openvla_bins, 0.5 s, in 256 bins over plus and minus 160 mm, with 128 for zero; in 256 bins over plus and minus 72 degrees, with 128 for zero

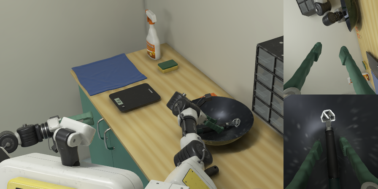R 325 137 2048, 71 41 57, 36 49 -79, 45. L -210 97 1883, 95 -26 16, -3 45 89, 45. Camera 1310, -7 -83 -55

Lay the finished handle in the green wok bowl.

117 111 113 128 128 128 92 128 128 128 128 128 128 94
